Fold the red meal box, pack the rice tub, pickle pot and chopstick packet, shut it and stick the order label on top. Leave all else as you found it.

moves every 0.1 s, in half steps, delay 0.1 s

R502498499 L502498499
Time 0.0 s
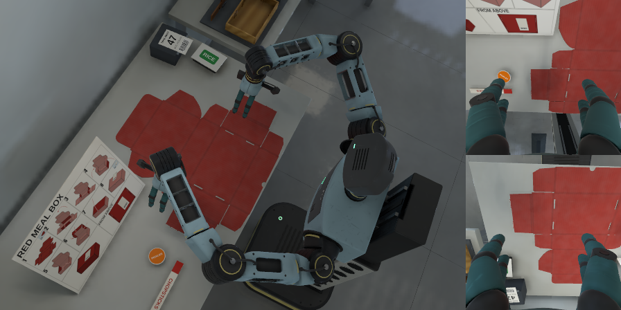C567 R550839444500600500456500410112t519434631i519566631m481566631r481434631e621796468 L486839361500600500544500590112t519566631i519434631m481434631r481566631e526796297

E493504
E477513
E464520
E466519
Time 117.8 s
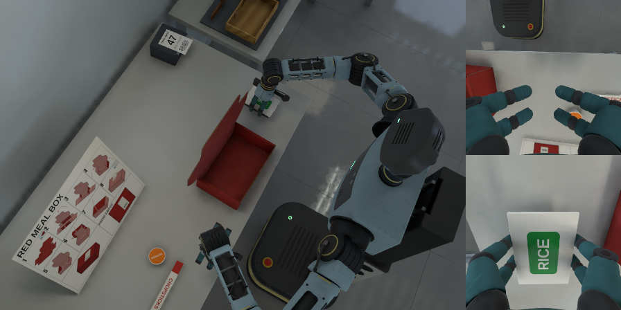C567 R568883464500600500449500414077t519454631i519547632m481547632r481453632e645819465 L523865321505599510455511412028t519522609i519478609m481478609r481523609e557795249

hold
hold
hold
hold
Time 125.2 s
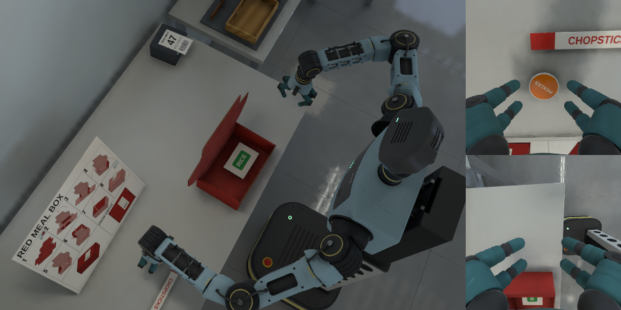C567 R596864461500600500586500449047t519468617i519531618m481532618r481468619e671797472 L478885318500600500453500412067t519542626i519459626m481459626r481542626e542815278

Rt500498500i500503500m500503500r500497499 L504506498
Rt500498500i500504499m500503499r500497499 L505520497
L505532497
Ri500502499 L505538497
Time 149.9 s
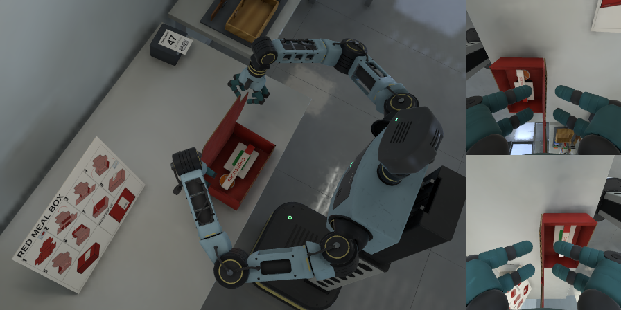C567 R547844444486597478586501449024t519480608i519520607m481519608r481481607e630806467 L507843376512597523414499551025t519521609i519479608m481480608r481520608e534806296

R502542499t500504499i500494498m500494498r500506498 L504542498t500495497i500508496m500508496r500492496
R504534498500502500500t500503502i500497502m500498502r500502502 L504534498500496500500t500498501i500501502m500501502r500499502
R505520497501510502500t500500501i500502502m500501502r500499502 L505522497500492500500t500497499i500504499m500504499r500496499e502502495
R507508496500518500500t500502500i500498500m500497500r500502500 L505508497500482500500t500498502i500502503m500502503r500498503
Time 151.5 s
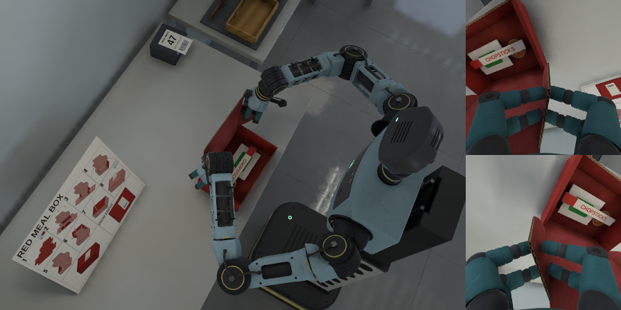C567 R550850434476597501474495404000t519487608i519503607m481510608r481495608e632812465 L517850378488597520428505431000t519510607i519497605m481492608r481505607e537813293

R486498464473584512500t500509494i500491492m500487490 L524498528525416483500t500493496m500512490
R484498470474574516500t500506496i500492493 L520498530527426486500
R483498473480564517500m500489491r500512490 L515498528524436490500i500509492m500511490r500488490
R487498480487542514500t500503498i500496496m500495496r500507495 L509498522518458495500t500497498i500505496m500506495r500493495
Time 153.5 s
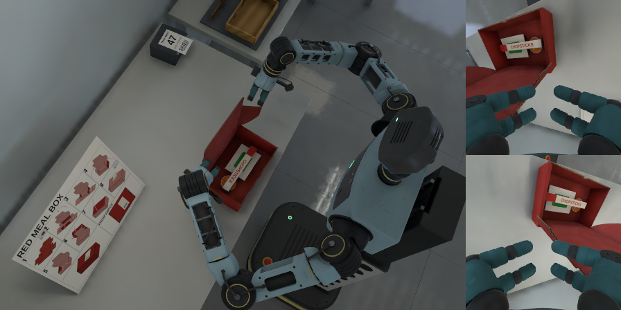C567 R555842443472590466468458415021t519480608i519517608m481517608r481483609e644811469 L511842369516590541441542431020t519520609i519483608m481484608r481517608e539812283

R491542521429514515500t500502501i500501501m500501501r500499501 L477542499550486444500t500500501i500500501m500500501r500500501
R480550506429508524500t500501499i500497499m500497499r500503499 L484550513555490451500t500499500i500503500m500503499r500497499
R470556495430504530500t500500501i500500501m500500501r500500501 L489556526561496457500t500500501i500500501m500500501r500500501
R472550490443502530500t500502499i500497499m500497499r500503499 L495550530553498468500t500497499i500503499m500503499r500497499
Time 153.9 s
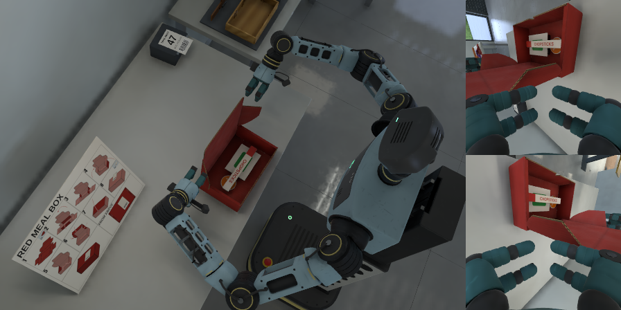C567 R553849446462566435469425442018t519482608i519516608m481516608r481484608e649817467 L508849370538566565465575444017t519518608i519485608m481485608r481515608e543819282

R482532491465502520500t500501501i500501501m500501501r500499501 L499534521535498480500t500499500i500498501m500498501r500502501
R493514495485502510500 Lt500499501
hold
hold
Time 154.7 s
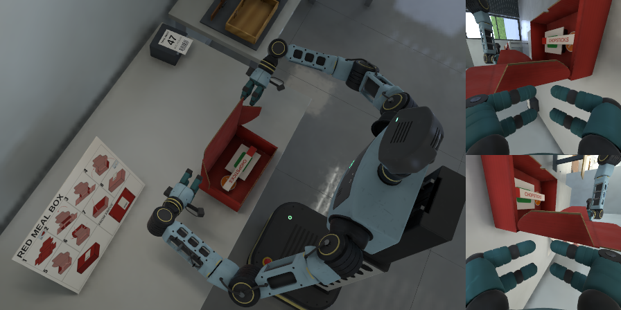C567 R549854444454547424477412459017t519483609i519516609m481517609r481484609e647825461 L508854374545547576475588460017t519517609i519484609m481484609r481516609e546826287

R490498442 L533498541e498502517
R484498443 L534498543
R478498449 L531498542
R475498452 L529498543i500499501
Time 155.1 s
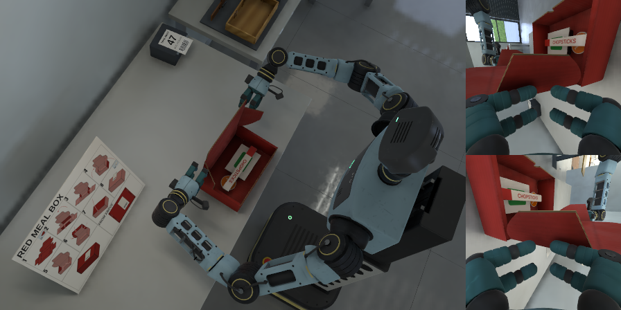C567 R546854435453547425476412460016t519483609i519515608m481517609r481484609e648826461 L513854381546547575474588460015t519517609i519485608m481484609r481516609e546826290

R475498457500508500500 L527500542500492500500
R474498459500518500500i500503503 L524500542500482500500i500497503
R474502464500532500500i500505505 L520502542500468500500i500495505
R473500471500542500500i500506505 L513500538501458502500i500494506
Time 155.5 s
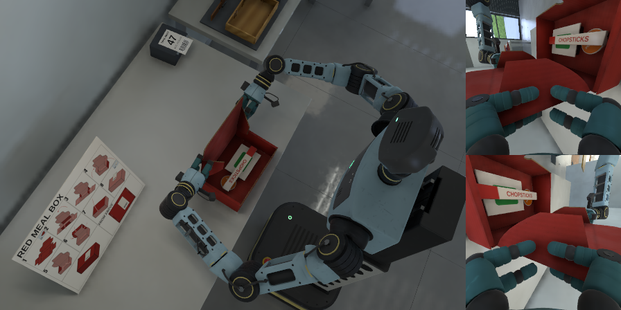C567 R542854429447547429473412462014t519483609i519513606m481517609r481484609e647828459 L516854388540547578478588458014t519517609i519486606m481484609r481516609e548829290

R476500481500548500500i500507505 L504498529501452502500
R478496489500548500500 L500498521501452502500i500494505
R486496494499536503500 L498496513503466501500
Ri500504503 Li500496502
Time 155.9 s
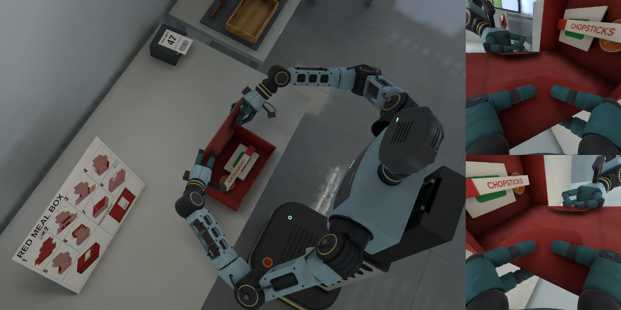C567 R538854427431547445464412470018t519483609i519518610m481517609r481484609e652828459 L516854392519547586488588454018t519517609i519482611m481484609r481517609e552831284

R499498498501508502500i500503502 Lm500499501
L502498504500496500500
Ri500502501
Li500497501r500500501
hold
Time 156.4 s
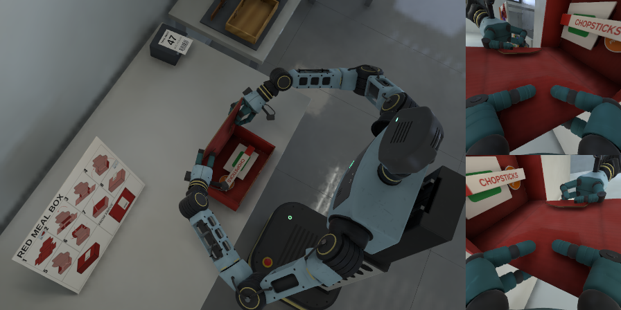C567 R537854427429546447464411471019t519483609i519518611m481517609r481483609e653828459 L516854393518546587489589455017t519517609i519483610m481483610r481517609e552831283

R504498500502498499500i500501500 L501500497500500500500
R519500510502482499500 L499500480498516501500
R535500524502464499500m500501500r500499500 L494500458498534501500
R552500547502456499500i500500499 L481500433498542501500
R559498566501456502500t500498500i500502499m500503500r500497500 L471498418500542500500t500503500i500497500m500497500r500503500
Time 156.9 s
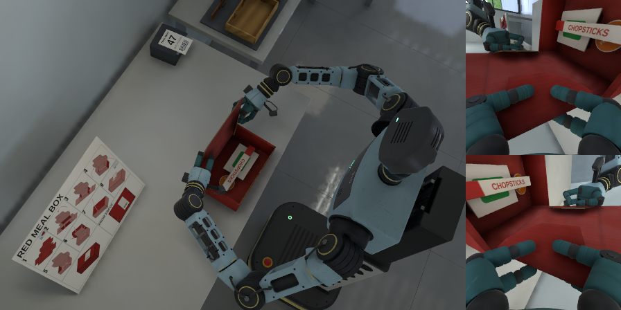C567 R541854429436547439467412467020t519483609i519519610m481517609r481483609e653828460 L516854389527547584484588455020t519517609i519481611m481483610r481517610e551830284

R563500578501462502500m500503500 L461498412500536500500i500498499m500497499
R565504572502470499500t500497500 L458492416500532504500t500504500i500498499r500503500
R576518533510480493500 L469474437495532521500i500500499
R588532488519488488500m500501500r500499500e558474519 L484450461489534540500t500502500i500500499m500498500r500502500
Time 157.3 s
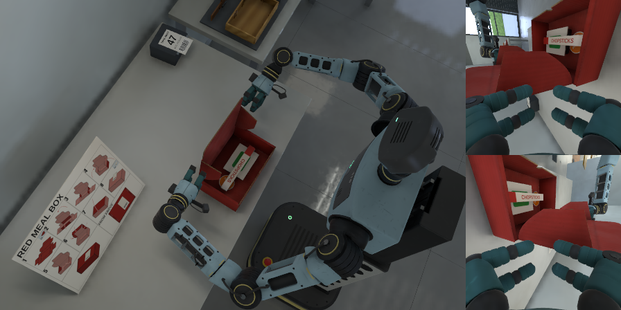C567 R551855440450548428474412460024t519481609i519521610m481520609r481481609e653825462 L509854375543548577474588460025t519520609i519479610m481480609r481519610e547827286

R597544449526494482500t500499500r500499500e576464521 L501432484484536556500e467450493
R601550426535496477500t500498500i500501500m500502500r500498500 L512422501481538567500t500502499i500499499m500498500r500502499
R591552416547498469500 L515422508481538571500
R574550414557498463500t500498500i500502500m500502500r500497500 L515424508480538574500t500502500i500498500m500498500r500502500
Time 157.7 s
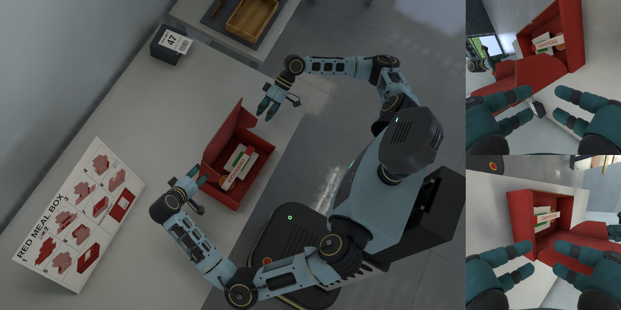C567 R568864431460567438465426442027t519478609i519521610m481521609r481479609e666818465 L509842373537570561436567463028t519522609i519478609m481478609r481521609e541817285

R544542425566498458500 L511430503483538575500r500502500
R516534440572500456500t500498500i500502500m500502500 L509434500483538575500t500501500i500498500m500498500r500502500
R498528454574502457500 L508438498482538573500t500501500
R492528463572502460500t500501499i500499499m500499499r500501499 L509442500482536573500t500501500i500498500m500498500r500502500
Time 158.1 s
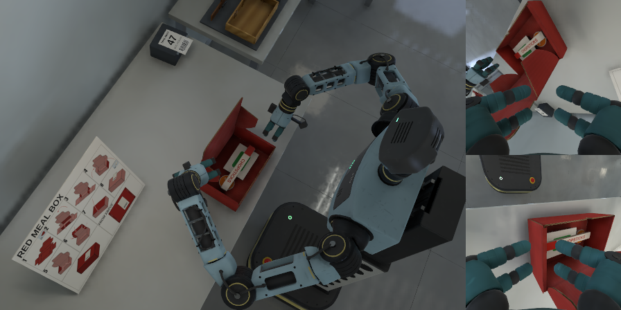C567 R574871421479591463453458423030t519477609i519523610m481523610r481477610e661819466 L510832373518585549410534473030t519523609i519477609m481477609r481523609e538812284

R492542477553502472500t500503499i500495498m500495498r500504498 L515446508482538573500
R496558488532502483500t500505500i500495500m500495500r500505500 L520450517483538575500t500502501i500499501m500498501
R500568496t500503499i500495498m500496498r500505498 L528456533480538574500t500501501
R504566498t500507497i500490495m500491495r500510495 L535460549482538573500t500501501i500499501r500501501
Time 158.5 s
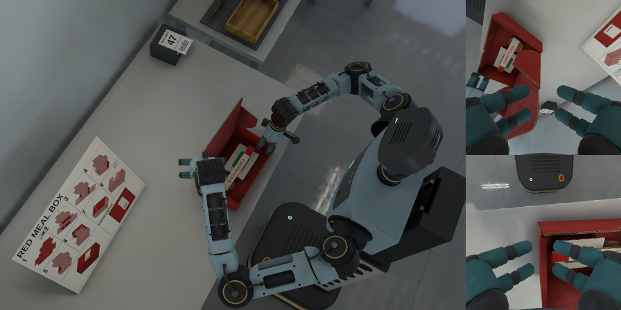C567 R573880418494599491447489416022t519480609i519519609m481519609r481481609e643827459 L512823375485591538401485495034t519525610i519475610m481475610r481525609e535805286

R504546500t500505500i500495500m500496500r500504500 L544464572482536573500
R502526499m500497502r500503502 L551468588483536572500t500501501i500499501m500499501
Rt500503502i500503503m500498503r500502503 L560474602484534569500r500501501
Rt500504501m500503502r500503502 L565478611484534565500i500499501r500501501
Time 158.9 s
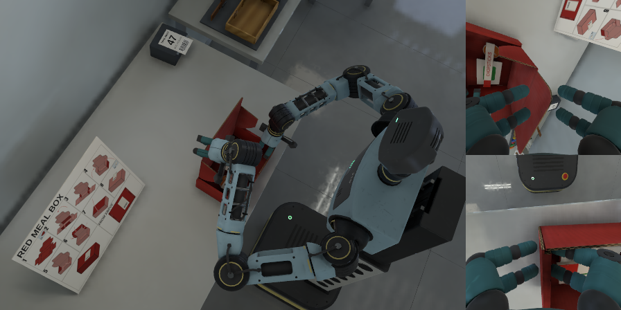C567 R573886418495599491447490416013t519485608i519514608m481515608r481486608e644828458 L518818386459584536414452516035t519526610i519474610m481474610r481526610e533802295

Rt500505501r500504501 L568484616486530559500
Rt500505500m500503500r500505500 L563488612488526554500
R502504499t500505500r500505500 L546492580493518538500
R502508499t500500499r500505500 L526496541
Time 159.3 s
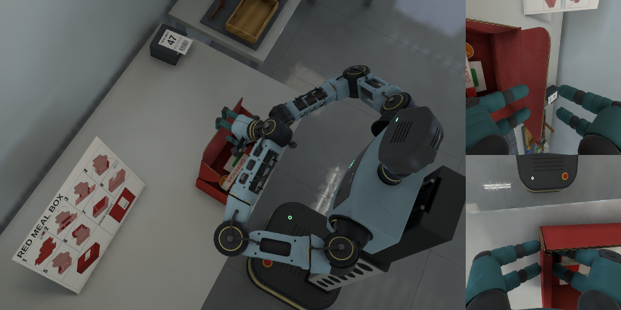C567 R573887418495599491447490416009t519491609i519517609m481517609r481491609e644829458 L529815407438569538441427534036t519526611i519474611m481474611r481526611e533798318

Rt500501500i500499500m500499500r500501500
R500504496t500504496i500491495m500491495r500506495
Rt500509492i500485489m500485489r500512488
Rt500511490i500482485m500482485r500516484
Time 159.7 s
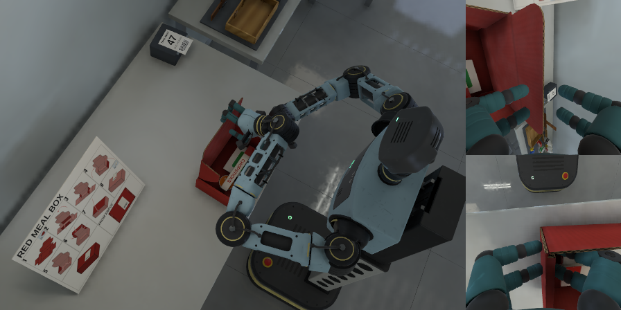C567 R573888418495599491447490416006t519492608i519514608m481515608r481493608e644829458 L530815408436567539444425535036t519526611i519474611m481474611r481526611e534797320

Rt500510492i500485487m500484487r500515486
Ri500485489m500485489r500514488
Rt500508495i500487491m500487491r500513490
Rt500506496i500490493m500490493r500510493
R501496497
Rt500506496
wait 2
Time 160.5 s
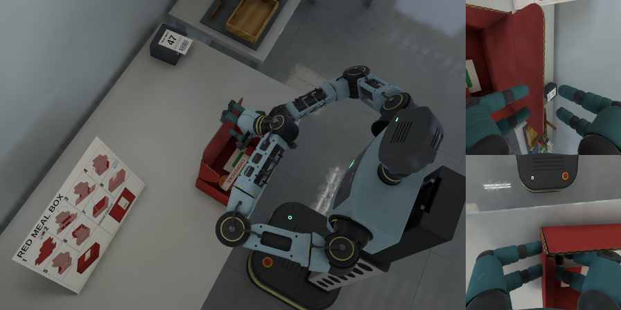C567 R573888418495599491447490416004t519493607i519513607m481513608r481494607e644829458 L529815408437567539443426535036t519526611i519474611m481474611r481526611e534797319

Rt500505497i500491494m500491494r500509494 L500504496
Ri500492494m500492494r500508494 L496512493
Rt500504497i500493495m500493495r500507495 L491522496t500498499i500504499m500504499r500496499
L487532500t500498498i500502498m500502498r500498498
Rt500504498i500493496m500493496 L485538506t500498499i500504498m500504498r500496498
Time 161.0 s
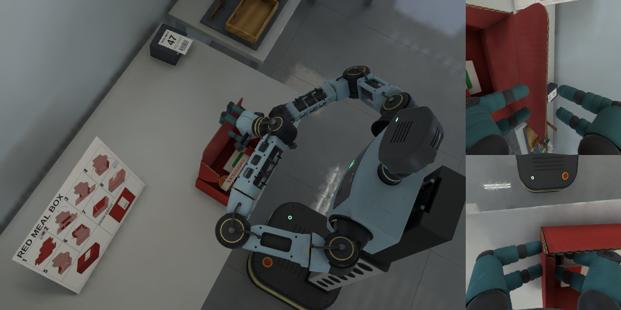C567 R573888418495599491447490416004t519493607i519514608m481514608r481493608e644829458 L528819408437567539443426535033t519525610i519476610m481476610r481524610e533799318

Ri500494496m500494496r500506496 L485538506500502500500t500498499i500501499m500502499r500498499
Rt500503498 L490528503i500503499m500503499r500497499
Lt500496498i500508497m500507497r500493497
L499504498t500498499i500503499m500503499r500497499
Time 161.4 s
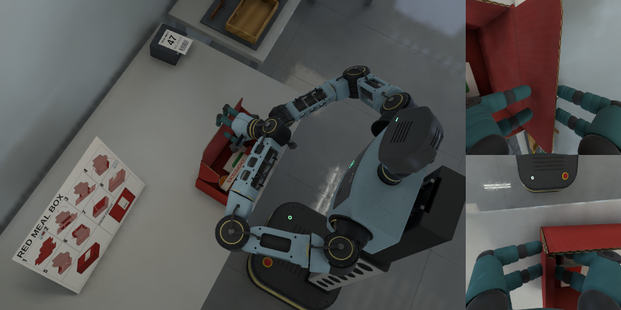C567 R573888418495599491447490416004t519493608i519514608m481514608r481493608e644829458 L526824409437567539444426536029t519523609i519478609m481478609r481522609e534801317

Lt500495498i500506497m500506497r500494497
L507500496t500493497i500508496m500508496r500492496
L513500491501500502500m500508496r500491496
L520500487502500504500t500494497i500508496m500508496r500492496
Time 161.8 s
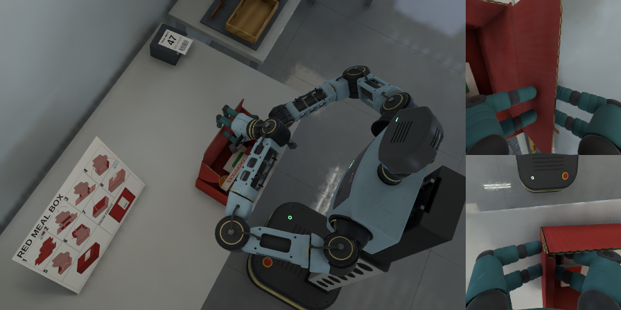C567 R573888418495599491447490416005t519493608i519514608m481514608r481493608e644829458 L526824409437567540444426536015t519517607i519485606m481485605r481515606e534801317

L523502483503500505500t500497499i500503499m500503500r500496499
L529504482505500506500t500498498i500503498m500502499r500496498
L533506481505500506500t500500499i500501500m500500501r500498499
L535508477504500507500t500499499i500502499m500501500r500497498
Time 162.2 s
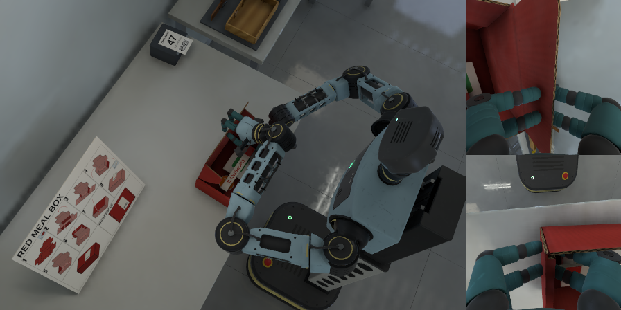C567 R573888418495599491447490416005t519493608i519514608m481514608r481493608e644829458 L530824407435564541446423534008t519514606i519489604m481490604r481512605e534802316

L537512476505500509500t500500499i500500501m500500501r500498499
L541516474506500511500t500499499i500501500m500501500r500497498
L542522473507500512500t500498498i500501499m500501499r500496497
L539528475512500519500t500494497i500506498m500505498r500492496
